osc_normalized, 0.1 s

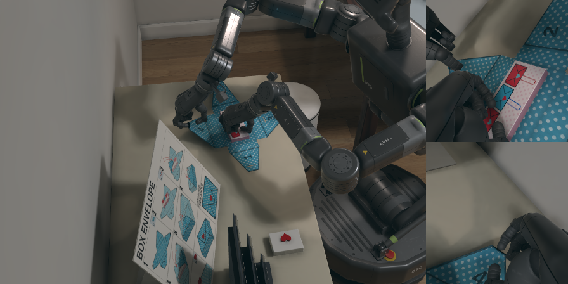R 623 -228 44, -7 1 -100, 98 -19 -7, 11, tips 17 29 106, 17 66 108, 6 44 74, -10 40 66, -22 39 60. L 499 -173 8, 2 -2 -100, -76 65 -3, 11, tips 16 -29 104, 18 -66 106, 6 -43 73, -10 -40 65, -21 -39 58. Camera 1109 971 1352, -29 -62 -73, -89 45 -3

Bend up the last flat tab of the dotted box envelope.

[-0.013, 0.002, 0.017, 0.000, 0.000, 0.000, 0.83, 0.000, 0.000, 0.000, 0.000, 0.000, 0.000, 0.000, 0.000, 0.000, 0.000, 0.000, 0.000, 0.000, 0.000, 0.000, 0.000, 0.000, 0.000, 0.000, 0.000, 0.000, 0.67, 0.000, 0.000, 0.000, 0.000, 0.000, 0.000, 0.000, 0.000, 0.000, 0.000, 0.000, 0.000, 0.000, 0.000, 0.000]
